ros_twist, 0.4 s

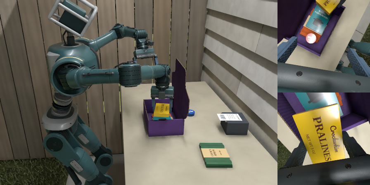R 475 -157 945, 1 -1 -100, 97 -24 1, 74. L 424 50 1087, 15 -46 -87, -96 -27 -2, 110. Base. Camera 261 -1345 1547, 7 92 -39, 100 -9 -1

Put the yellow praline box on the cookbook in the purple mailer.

right_twist: {linear: {x: 0.034, y: 0.140, z: -0.023}, angular: {x: -0.01, y: 0.00, z: 0.52}}
right_gripper: {position: 0.069}
left_twist: {linear: {x: 0.000, y: 0.000, z: 0.000}, angular: {x: 0.00, y: 0.00, z: 0.00}}
left_gripper: {position: 0.110}
cmd_vel: {linear: {x: 0.000, y: 0.000}, angular: {z: 0.000}}
